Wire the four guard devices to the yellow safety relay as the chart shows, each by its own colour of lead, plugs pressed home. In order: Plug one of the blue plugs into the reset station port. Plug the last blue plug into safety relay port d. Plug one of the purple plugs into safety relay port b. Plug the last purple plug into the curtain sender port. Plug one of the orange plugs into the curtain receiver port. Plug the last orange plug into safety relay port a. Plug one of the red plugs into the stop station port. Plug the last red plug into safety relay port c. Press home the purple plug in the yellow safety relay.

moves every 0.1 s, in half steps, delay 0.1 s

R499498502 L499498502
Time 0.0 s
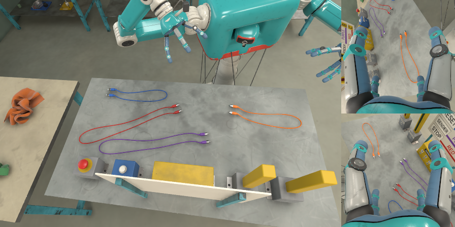C560 R505620383552567447415539465126t500427623i572500623m500572623r428500623e437639434 L630644381420559493494504600126t500573623i573500623m500427623r427500623e703658432

B500500496
B500500486
B500500470
B500499455
R498496503 L497496501 B500498444
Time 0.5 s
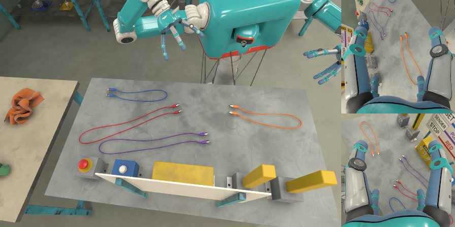C560 R498620389548567443412539472126t500427623i572500623m500572623r428500623e435639445 L623644378420559499502504600126t500573623i573500623m500427623r427500623e700658423

B500497435
R499496502 B500495429
L499496502 B501494427
R499498502 B501491428
B500490432
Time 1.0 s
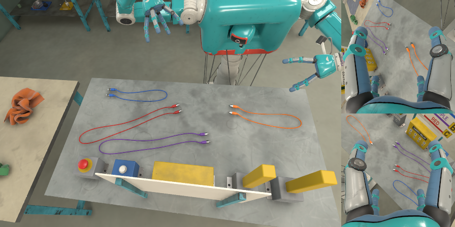C560 R482620410534567434408539493126t500427623i572500623m500572623r428500623e433639475 L600644370422559518525504597126t500573623i573500623m500427623r427500623e687658400

R500498500 B499488442
B499486449
B499484460
R499498497 B499483473
B500481486
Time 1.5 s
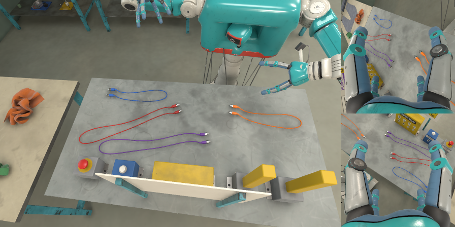C560 R472620429521567429408539510126t500427623i572500623m500572623r428500623e437640504 L581644368426559532542503591126t500573623i573500623m500427623r427500623e670658379

R502496501 B508481496
B523480500
R496500495 L498498496 B538481515
R497502485 B545483524
L504500493 B544484525
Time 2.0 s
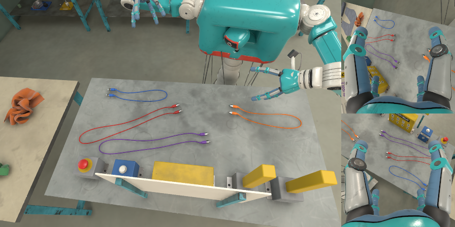C560 R466620424517567428409539515126t500427623i572500623m500572623r428500623e436639505 L572644357428560536547504588126t500573623i573500623m500427623r427500623e662657365

B536484525
B522484525
hold
hold
hold
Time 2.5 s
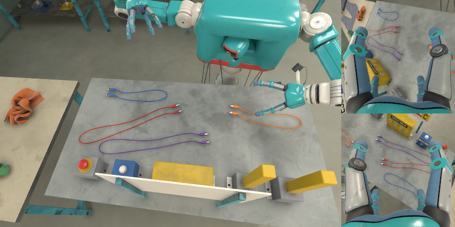C560 R465620408520567429409539511126t500427623i572500623m500572623r428500623e431639487 L573644346427559533543503590126t500573623i573500623m500427623r427500623e661657355

hold
hold
hold
hold
hold
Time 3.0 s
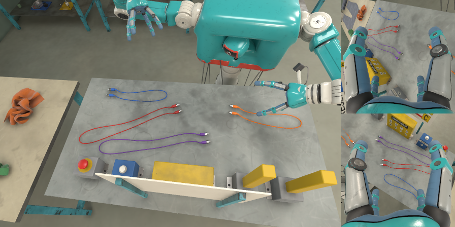C560 R465620408520567429409539510126t500427623i572500623m500572623r428500623e430639485 L573644346426559533543504590126t500573623i573500623m500427623r427500623e662657356

hold
R483520502t500502500i499500500m500499500r501500500 B500500500
R464544502500502500500t500509500i491500500m500491500r509500500
R442566504501516498500t500512500i488500500m500488500r512500500
R430580501504532498500t500511500i489500500m500489500r511500500
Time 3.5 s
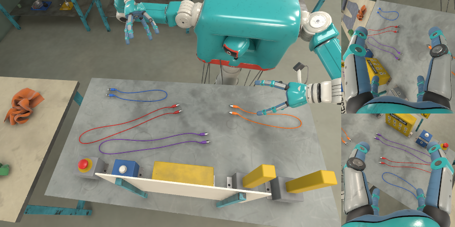C560 R460626408519567428409539512121t500433624i567500624m500567624r433500624e430645486 L574644347426559533543504590126t500573623i573500623m500427623r427500623e662658356

R431582499505544499500t500508499i490500499m500490499r510500499
R439572502505552499500t500506500i489500500m500489500r511500500
R446562501505556496500t500505500i489500500m500489500r511500500
R449558501503558495500t500505500i488500500m500488500r512500500
R451556502503560495500t500506500i489500500m500489500r511500500
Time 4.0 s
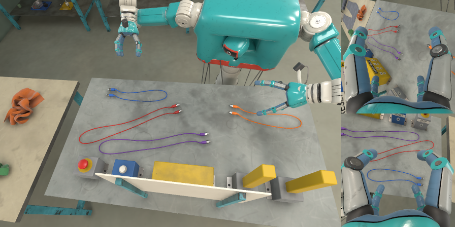C560 R442647408490570429424541551092t500445623i550500623m500550623r450500623e434660493 L574644346426559533543504590126t500573623i573500623m500427623r427500623e662658356

R453552501503560495500t500508500i489500500m500489500r511500500e506490517
R456548500503558495500t500508500i488500500m500488500r512500500
R456546500503558495500t500509500i488500500m500488500r512500500
R458546501501558494500t500509500i488500500m500488500r512500500
R458548501500558493500t500512500i489500500m500489500r511500500
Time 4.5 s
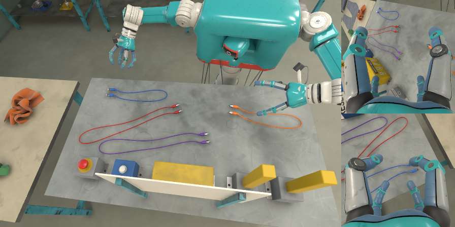C560 R428663408456574449469541586060t500458623i532500624m500532624r468500624e435659497 L573644346426559532543504590126t500573623i573500623m500427623r427500623e662657356

R459548499500558493500t500512500i494500500m500494500r506500500
R459546499499560495500t500512500i496500500m500496500r504500500
R458546501499560495500t500504499i492500498m500492498r508500498
R458548501497558494500t500512495i480500491m500480491r520500491e487468467
R456552500497558494500t500503499i496500498m500496498r504500498e486458464
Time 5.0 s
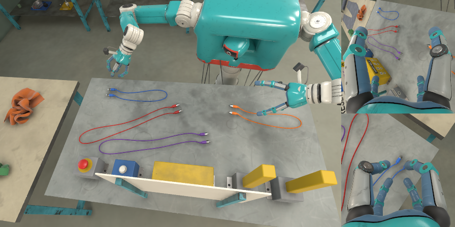C560 R417676409441576474516542589038t500472623i523500623m500523623r477500623e432654491 L574644346426559532543504590126t500573623i573500623m500427623r427500623e662658356

R455554502497558494500t500511497i489500495m500489495r511500495e487466458 L499498502
R451562502494556494500t500498502i511500504m500511504r489500504e490478457
R450570503493552496500t500498502e492502461
R456566505497534498500e497526477
R468552503499514497500i505500502m500505502r495500502
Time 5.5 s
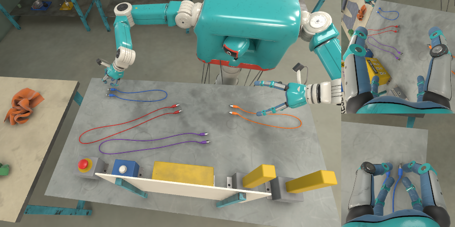C560 R404693410438578503558544569032t500477622i521500622m500521622r479500622e429647481 L573644346426559533543504590126t500573623i573500623m500427623r427500623e662658356

R486528501
hold
R502498501499500502500
hold
R500496500 L502496501
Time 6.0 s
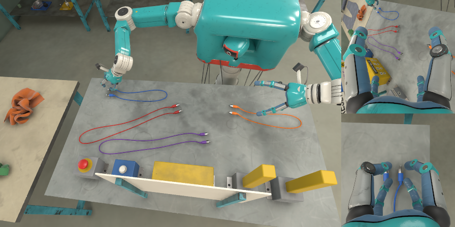C560 R401699410438579504560544567036t500476623i525500623m500525623r475500623e430652480 L573644346426559533543504590126t500573623i573500623m500427623r427500623e662658356

hold
hold
hold
hold
R501494503
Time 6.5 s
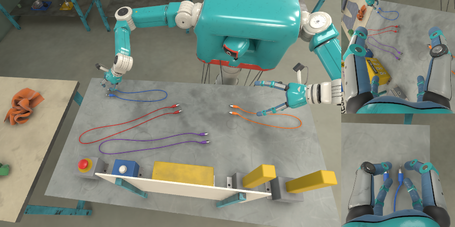C560 R401699410438579504560544567036t500476623i525500623m500525623r475500623e430652479 L573644346426559533543504590126t500573623i573500623m500427623r427500623e662658356

R501492503
hold
hold
hold
R501500503
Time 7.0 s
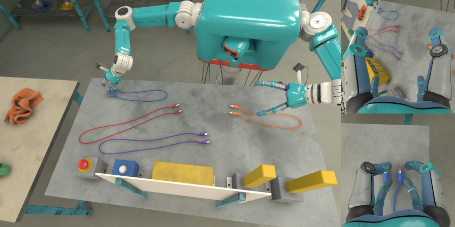C560 R401698410438579504560544567036t500476623i525500623m500525623r475500623e430652480 L573644346426559533543504590126t500573623i573500623m500427623r427500623e662658356

R501504503
R502508504
R502508504
R502508504
R501508503500498500500
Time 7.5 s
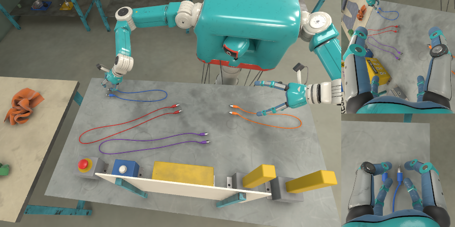C560 R401701410438579504560544567036t500476623i525500623m500525623r475500623e430653480 L573644346426559533543504590126t500573623i573500623m500427623r427500623e662658356

R501508503
R501508505
R501508505
R501508503
R501508503
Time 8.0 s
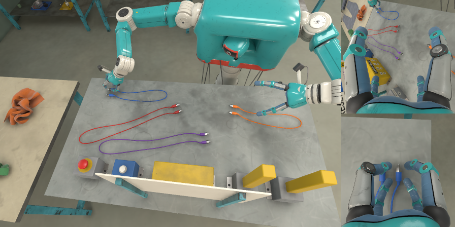C560 R402704411438579504560544567036t500476623i525500623m500525623r475500623e430654481 L573644346426559533543504590126t500573623i573500623m500427623r427500623e662658356

R502508504
R502508504 L501496503
R501506503
R499506502
R499506502
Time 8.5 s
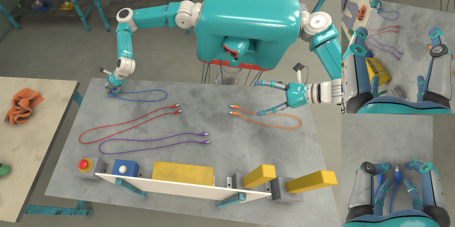C560 R402707412438579504560544567036t500476623i525500623m500525623r475500623e430655481 L573644346426559533543504590126t500573623i573500623m500427623r427500623e662658356

R502506501
R502506501
R500506500
R499506502
R499506502
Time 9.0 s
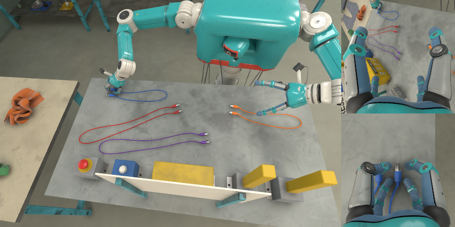C560 R402709411438579504560544567036t500476623i525500623m500525623r475500623e431657481 L573644346426559533543504590126t500573623i573500623m500427623r427500623e662658356

R501506503
R502508501
R500498500
Rm500503501r498500501
Rr497500501
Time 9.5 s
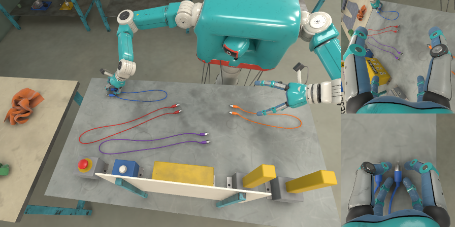C560 R402710411438579504560544567034t500476623i525500623m500523623r477500623e431657481 L573644346426559533543504590126t500573623i573500623m500427623r427500623e662658356

R501498503m500503501
Rm500503501
hold
Rt500502500i497500500m500500501r501500500
Rt500503499i496500499m500497499r504500499
